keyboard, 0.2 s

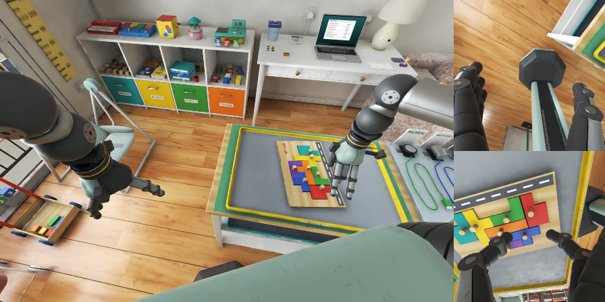R 376 555 343, -2 100 -6, -18 -6 -98, 49, tips 0 -34 145, 23 103 129, 0 33 147, -23 100 132. L -248 442 190, 0 100 0, 97 0 25, 126, tips 0 76 145, 23 -74 147, 0 -74 147, -23 -74 147. Base. Camera 697, 0 79 62, 100 0 0

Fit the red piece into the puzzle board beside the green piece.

R> d2 r9 w5
